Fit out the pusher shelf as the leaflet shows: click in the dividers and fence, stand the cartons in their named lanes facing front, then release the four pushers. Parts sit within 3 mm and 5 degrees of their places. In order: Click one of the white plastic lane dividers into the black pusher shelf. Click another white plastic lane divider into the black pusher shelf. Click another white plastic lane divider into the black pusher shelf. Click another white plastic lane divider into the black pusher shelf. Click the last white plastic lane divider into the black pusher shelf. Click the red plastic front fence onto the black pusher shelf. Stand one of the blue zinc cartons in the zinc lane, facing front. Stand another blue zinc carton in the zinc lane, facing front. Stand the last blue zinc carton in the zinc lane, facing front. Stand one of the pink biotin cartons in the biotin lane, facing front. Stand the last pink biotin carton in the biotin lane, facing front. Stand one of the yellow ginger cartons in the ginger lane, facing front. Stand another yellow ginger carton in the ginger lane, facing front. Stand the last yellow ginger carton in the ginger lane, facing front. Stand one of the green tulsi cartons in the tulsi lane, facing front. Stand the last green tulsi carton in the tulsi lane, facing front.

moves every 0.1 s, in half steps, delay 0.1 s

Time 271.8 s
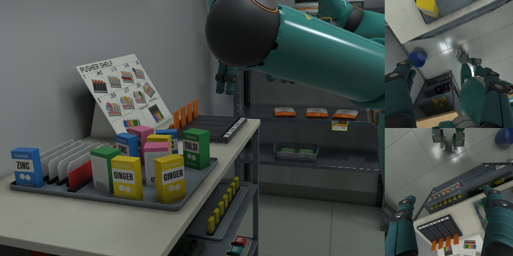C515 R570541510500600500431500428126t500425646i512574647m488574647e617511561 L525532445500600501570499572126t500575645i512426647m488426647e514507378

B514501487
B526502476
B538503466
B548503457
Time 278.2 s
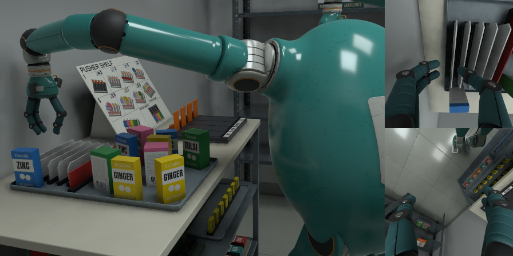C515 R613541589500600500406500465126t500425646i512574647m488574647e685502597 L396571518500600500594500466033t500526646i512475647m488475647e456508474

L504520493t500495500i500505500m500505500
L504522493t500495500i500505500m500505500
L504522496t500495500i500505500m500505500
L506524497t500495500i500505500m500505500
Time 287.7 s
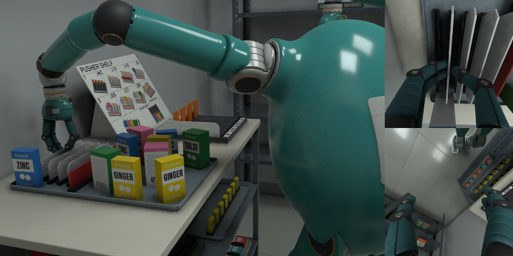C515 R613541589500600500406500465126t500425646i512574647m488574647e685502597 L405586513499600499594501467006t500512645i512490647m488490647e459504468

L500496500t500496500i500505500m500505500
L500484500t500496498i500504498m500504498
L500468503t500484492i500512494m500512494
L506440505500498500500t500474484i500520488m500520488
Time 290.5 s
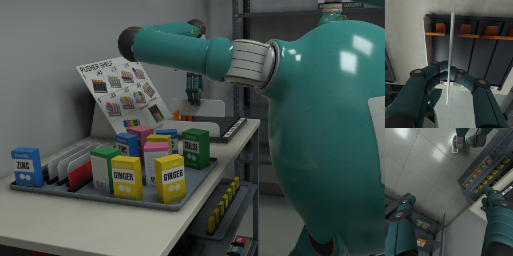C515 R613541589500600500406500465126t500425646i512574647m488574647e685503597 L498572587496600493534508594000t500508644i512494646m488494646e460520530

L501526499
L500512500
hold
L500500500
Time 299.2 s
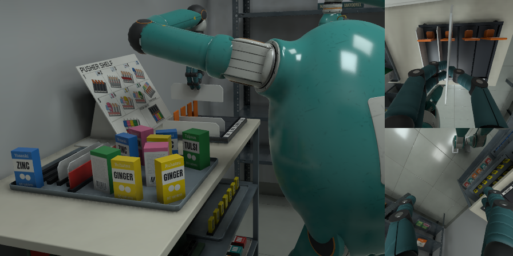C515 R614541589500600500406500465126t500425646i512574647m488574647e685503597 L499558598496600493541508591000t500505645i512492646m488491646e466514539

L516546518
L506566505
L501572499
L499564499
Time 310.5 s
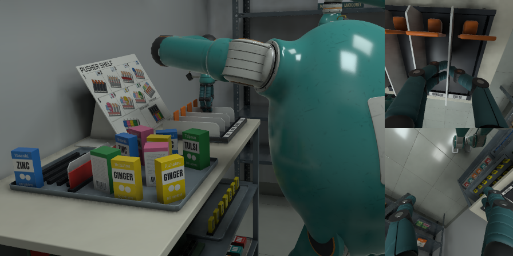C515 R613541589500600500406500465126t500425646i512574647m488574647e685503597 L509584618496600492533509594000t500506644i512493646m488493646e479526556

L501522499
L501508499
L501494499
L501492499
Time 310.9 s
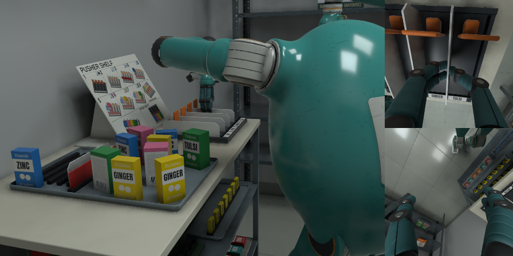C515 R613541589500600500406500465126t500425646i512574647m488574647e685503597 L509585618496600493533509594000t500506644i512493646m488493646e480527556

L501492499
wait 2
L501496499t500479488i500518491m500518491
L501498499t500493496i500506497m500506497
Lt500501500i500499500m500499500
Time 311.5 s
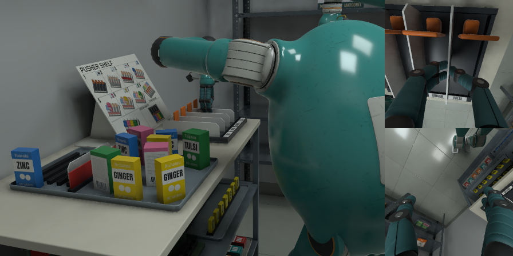C515 R613541589500600500406500465126t500425646i512574647m488574647e685503597 L509585618496600492533509594000t500507645i512493646m488492646e479527556

Lt500502500i500498500m500498500
L501494501t500503500i500497500m500497500
L501490501t500503500i500496500m500496500
L500482500t500511500i500490500m500490500
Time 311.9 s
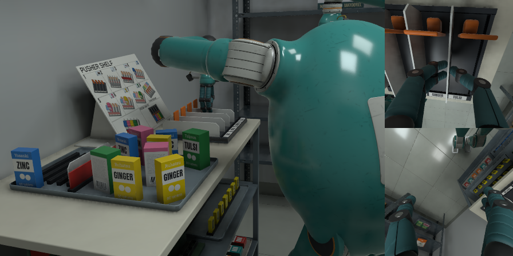C515 R613541589500600500406500465126t500425646i512574647m488574647e685503597 L509584618496600492533509594003t500510645i512490647m488490646e479526556

L499470499
L494448495500502500500m500494500
L487432485500506500500i500497500
L473440464500514500500m500499500
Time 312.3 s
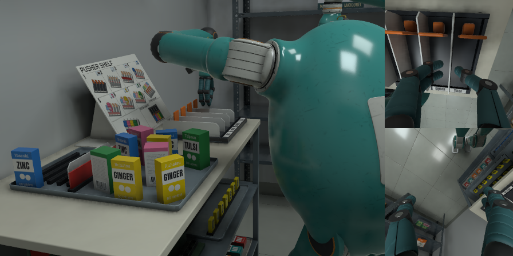C515 R614541589500600500406500465126t500425646i512574647m488574647e685503597 L508575617496600493534508594022t500520645i512481647m488481646e479523555

L456460444503524500500
L437482421501532499500
L423494403501538499500
L420500397501542499500e431488388
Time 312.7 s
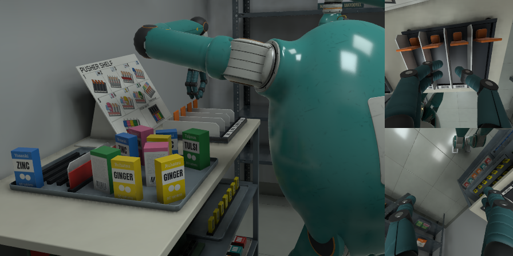C515 R613541589500600500406500465126t500425646i512574647m488574647e685503597 L498568603495600495552507585023t500520645i512481647m488481646e469518544

L420500395501542499500e441482378
L420500395500542497500
L420500395500542497500
L419500396499542499500
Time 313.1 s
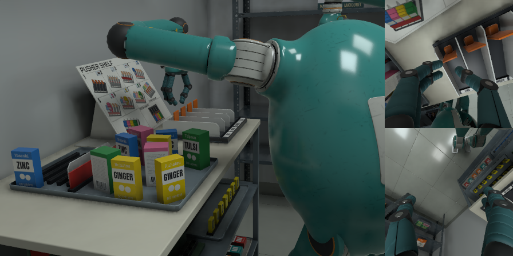C515 R614541589500600500406500465126t500425646i512574647m488574647e685502597 L480568580495600498576505564023t500520645i512481647m488481646e455515517

L419500396499544499500
L417500395500544497500
L419498396500542497500
L417498395500542497500
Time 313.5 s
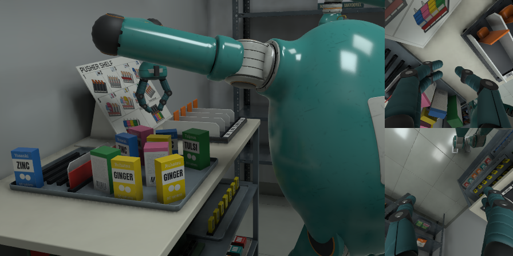C515 R613541589500600500406500465126t500425646i512574647m488574647e685502597 L463568557495600499593504537023t500520645i512481647m488481646e453510488

L419500393499544499500
L419500396499544499500e544472405
L419500396500544497500e543482417
L419504396500544497500
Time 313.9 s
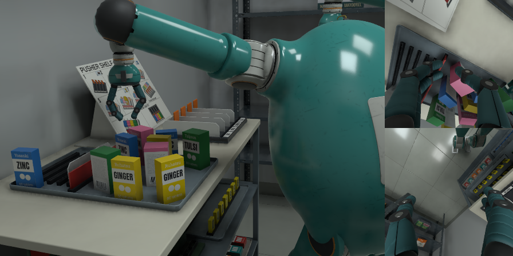C515 R614541589500600500406500465126t500425646i512574647m488574647e685503597 L447568536497600500599503510023t500520645i512481647m488481646e461502464

L419512396499544499500
L429528408499538499500
L438538422499532499500
L458536445497524500500
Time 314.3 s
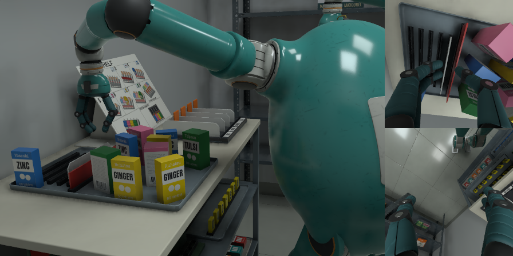C515 R614541589500600500406500465126t500425646i512574647m488574647e685503597 L431571514499600500598501479023t500520645i512481647m488481646e469500452

L476526467499516501500e501508493
L489512485
hold
hold
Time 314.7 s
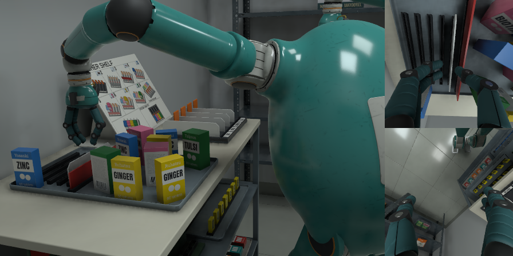C515 R613541589500600500406500465126t500425646i512574647m488574647e685503597 L425577506499600500594501467023t500520645i512481647m488481646e470501450

hold
L501510501t500495500i500505500m500505500
L504518498
L507528498i500505500
L507534498500502500500t500495500i500505500m500505500
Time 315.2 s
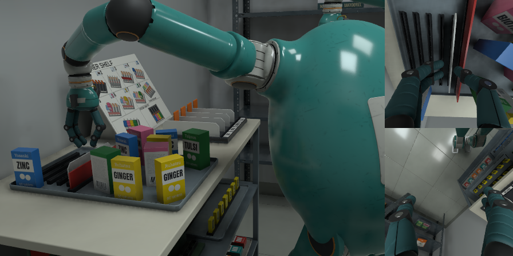C515 R613541589500600500406500465126t500425646i512574647m488574647e685503597 L425578506499600499594501467019t500518645i512482647m488482646e470501451

L506532500t500496500i500505500m500505500
L504526498t500496500i500505500m500505500
L503516497t500495500i500505500m500505500
L500506500i500505500m500505500
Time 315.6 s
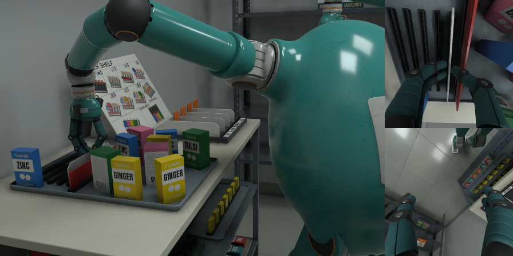C515 R613541589500600500406500465126t500425646i512574647m488574647e685503597 L426586506499600499594501466007t500512645i512489647m488489647e469501451

Lt500496500i500505500m500505500
L501496501t500499500i500501500m500501500
L501484501t500489495i500508496m500508496
L500468500t500478487i500517491m500516491
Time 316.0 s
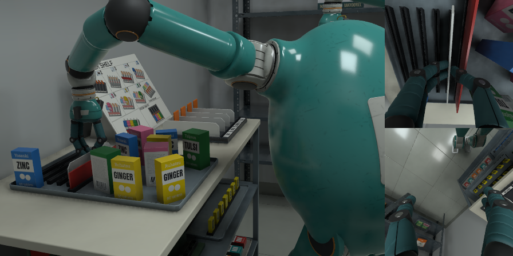C515 R613541589500600500406500465126t500425646i512574647m488574647e685503597 L426586506499600499594501466001t500510646i512492647m488492647e469501452

L500438500500498500500t500471481i500523487m500522487
L503412506
L515404522500492500500i500523487m500522488e507498493
L530410544500484500500e496502504
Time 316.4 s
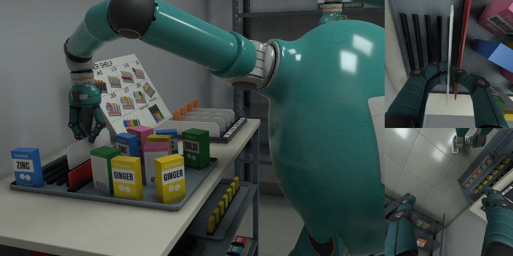C515 R613541589500600500406500465126t500425646i512574647m488574647e685503597 L427573506499600500594501467000t500507644i512493646m488494646e472499449

L547434570500476500500
L564460591500468500500
L573484604499462501500
L577496608500462503500
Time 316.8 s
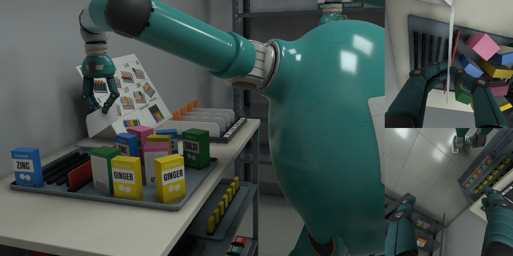C515 R613541589500600500406500465126t500425646i512574647m488574647e685503597 L437558520498600500599502484000t500507644i512493646m488494646e469499453

L577500611501460501500
L579500610501460501500
L579502612501460501500
L579500612500460500500
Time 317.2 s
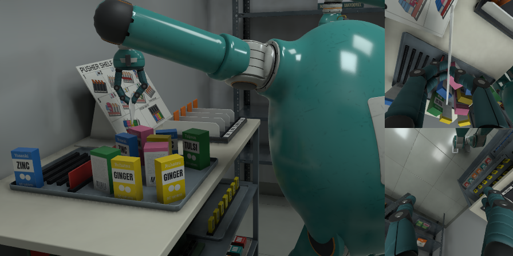C515 R613541589500600500406500465126t500425646i512574647m488574647e685503597 L453558544496600499599504513000t500507644i512493646m488494646e458504471

L579500612500458500500e475536631
L579500610500458503500
L580498611500460503500
L579502610499460501500
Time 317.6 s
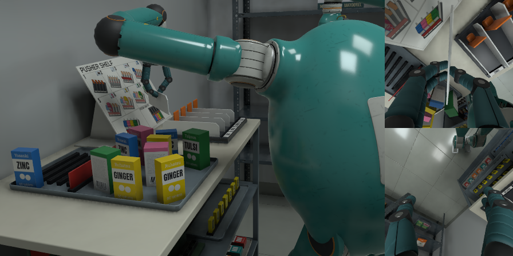C515 R613541589500600500406500465126t500425646i512574647m488574647e685502597 L470558569495600498591505542000t500507644i512493646m488494646e453512500

L577502611499460501500
L579500610500460503500
L580500611500460503500e562496619
L579500610499460501500e574480608
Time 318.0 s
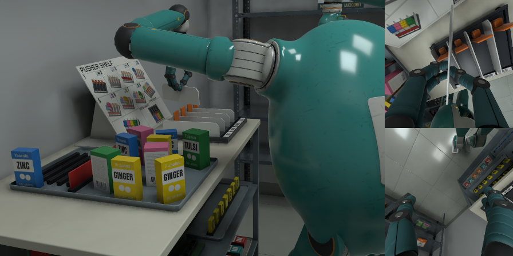C515 R613541589500600500406500465126t500425646i512574647m488574647e685502597 L484558590495600496577506564000t500507644i512493646m488494646e460516530

L579500610499460501500e587484606
L579502610500462503500e598494600
L573502604501464501500
L564502591501468501500
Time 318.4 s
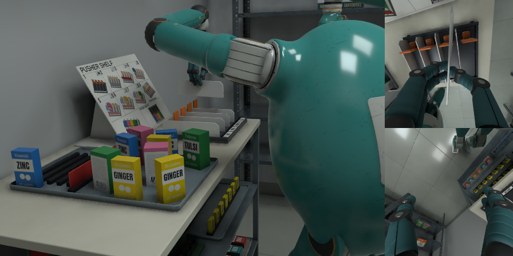C515 R613541589500600500406500465126t500425646i512574647m488574647e685503597 L501558614496600493554508584000t500507644i512493646m488494646e479514554

L546514566500476500500
L530528544500484500500
L512548522
L503566508503498500500
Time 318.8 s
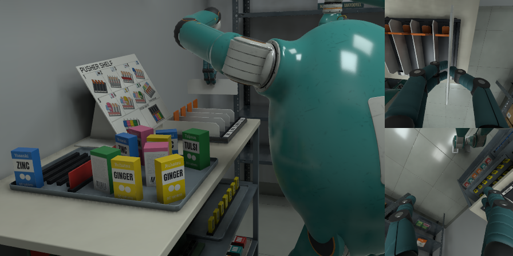C515 R614541589500600500406500465126t500425646i512574647m488574647e685502597 L514559631497600491535509593000t500507644i512493646m488494646e498515566

L499570501
L499564499
L500548500
L500528500
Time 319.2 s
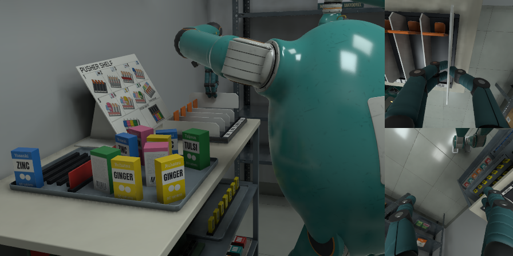C515 R613541589500600500406500465126t500425646i512574647m488574647e685502597 L515575633497600492533509594000t500507644i512493646m488494646e496522566

L500512500
hold
hold
hold
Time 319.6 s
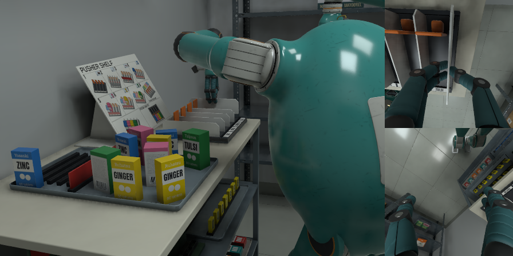C515 R613541589500600500406500465126t500425646i512574647m488574647e685502597 L515578633497600492533508594000t500507644i512493646m488494646e496524566

L501508499497502503500
L501518499497502506500
L503522500
L500520500
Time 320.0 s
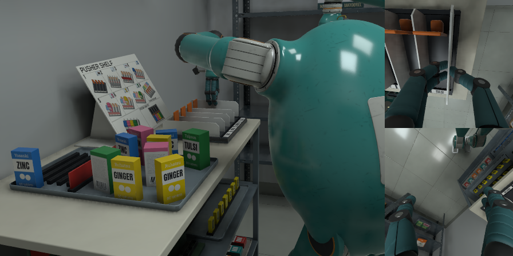C515 R614541589500600500406500465126t500425646i512574647m488574647e685502597 L515581633494599491534510593000t500507644i512493646m488494646e497525567

L500520500
L500522500
L503524500t500474484
L501520499
